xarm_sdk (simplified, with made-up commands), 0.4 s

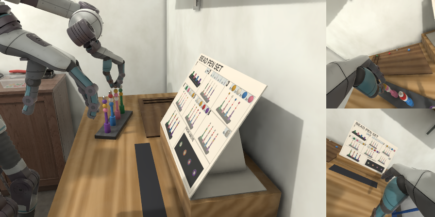R 489 -349 288, 0 0 -100, 100 0 0, 119, tips 21 -14 152, 30 130 154, 6 130 155. L 491 206 187, 0 0 -100, -76 -66 0, 1, tips 20 -46 153, 34 -68 154, 9 -68 155. Base. Camera 720 -845 482, -1 93 -37, 100 1 -1
right.set_servo_cartesian([488.8, -348.6, 288.3, -179.8, 0.2, 89.9])
right.set_gripper_position(850)
right.move_thumb(21.3, -13.6, 151.9)
right.move_index(29.9, 129.6, 153.6)
right.move_middle(5.7, 130.3, 154.5)
left.set_servo_cartesian([491.3, 205.9, 187.3, 179.8, 0.1, -49.0])
left.set_gripper_position(9)
left.move_thumb(20.1, -46.1, 152.9)
left.move_index(33.6, -67.5, 154.2)
left.move_middle(9.0, -68.1, 154.6)
base.move(0.0, 0.0, 0.0)

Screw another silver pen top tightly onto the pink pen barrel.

right.set_servo_cartesian([488.7, -348.5, 288.4, -179.8, 0.2, 89.9])
right.move_thumb(21.2, -13.5, 151.9)
right.move_index(30.0, 129.5, 153.6)
left.set_servo_cartesian([490.8, 206.1, 181.7, 179.8, 0.1, -49.1])
left.set_gripper_position(0)
left.move_thumb(20.0, -53.1, 150.9)
left.move_index(32.8, -64.5, 153.2)
left.move_middle(9.0, -64.1, 152.6)
base.move(0.1, 0.1, 0.0)
